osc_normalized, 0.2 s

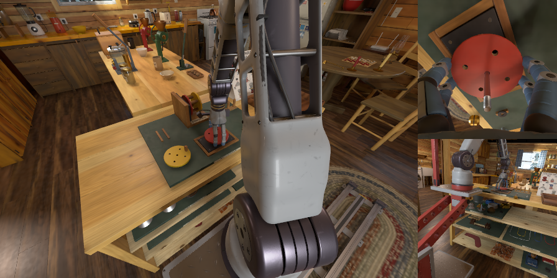R 710 -195 885, 1 0 -100, 91 -41 1, 109, tips 19 -63 148, 18 62 148, -18 62 148, -18 -63 148. Base. Head -34 44. Camera 280 144 1385, 59 -40 -70, -56 -83 0

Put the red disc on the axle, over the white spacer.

[0.001, 0.000, -0.034, 0.000, 0.000, 0.000, -0.74, 0.000, -0.039, -0.006, 0.000, 0.057, -0.006, 0.000, 0.057, -0.006, 0.000, -0.063, -0.006, 0.000, 0.000, 0.000, 0.000, 0.000]
